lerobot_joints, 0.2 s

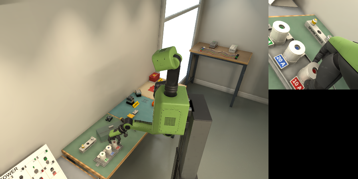R joints -15 3 115 -63 4, 399 -170 56, 0 0 -100, 100 -5 0, 25, tips 15 19 124, 15 74 125, 7 45 69, -10 42 61. Torso joints 874. Base. Camera 160 895 1219, 8 -84 -53, -99 -10 2
{"j1.pos": -15.3, "j2.pos": 2.6, "j3.pos": 115.0, "j4.pos": -62.7, "j5.pos": 4.4, "grip.pos": 27, "thumb_x.pos": 14.7, "thumb_y.pos": 18.6, "thumb_z.pos": 123.6, "index_x.pos": 14.7, "index_y.pos": 73.5, "index_z.pos": 125.1, "middle_x.pos": 6.5, "middle_y.pos": 44.7, "middle_z.pos": 69.4, "ring_x.pos": -9.9, "ring_y.pos": 41.9, "ring_z.pos": 61.4, "t1.pos": 874.1, "forward.pos": 0.0, "left.pos": 0.0, "turn_left.pos": 0.0}

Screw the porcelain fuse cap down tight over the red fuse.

{"j1.pos": -15.2, "j2.pos": 3.1, "j3.pos": 115.1, "j4.pos": -63.0, "j5.pos": 5.1, "grip.pos": 30, "thumb_x.pos": 8.0, "thumb_y.pos": 17.1, "thumb_z.pos": 124.1, "index_x.pos": 22.3, "index_y.pos": 74.4, "index_z.pos": 125.1, "middle_x.pos": 6.5, "middle_y.pos": 44.7, "middle_z.pos": 69.5, "ring_x.pos": -9.9, "ring_y.pos": 41.8, "ring_z.pos": 61.5, "t1.pos": 874.0, "forward.pos": -0.1, "left.pos": 0.0, "turn_left.pos": 0.0}
